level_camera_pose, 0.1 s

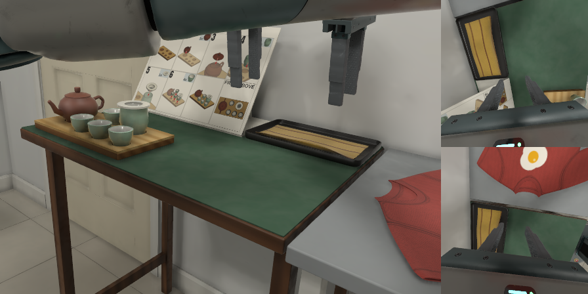R 235 112 676, 11 98 14, -59 17 -79, 60. L 62 112 806, 10 98 14, -59 17 -79, 60. Base. Camera 271, 2 32 95, 100 -6 0
R559528419511598514441517421060 L515528451510598514441517421060 B500500500

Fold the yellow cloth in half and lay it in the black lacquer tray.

done
